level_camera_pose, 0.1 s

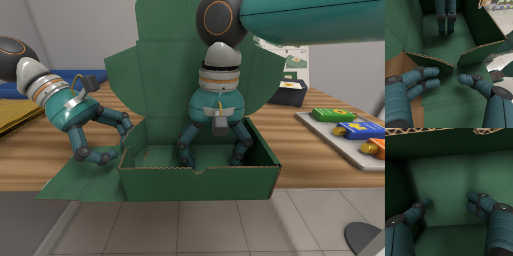R 40 223 261, 0 100 0, -100 0 1, 68, tips 0 -44 145, 12 41 145, -12 41 145. L -137 209 273, 70 70 -12, -18 1 -98, 31, tips 0 24 129, 12 -24 131, -12 -23 131. Base. Head 0 30. Camera 241, 0 50 87, 100 0 0
R510556315500600500400500501068t500500500i500500500m500500500 L466552318570570488482501402031t500500500i500500500m500500500 B500500500 E500500

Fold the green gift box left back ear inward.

R511557315499600500400499502071t500497501 L473554314560580491485500401030i500501500
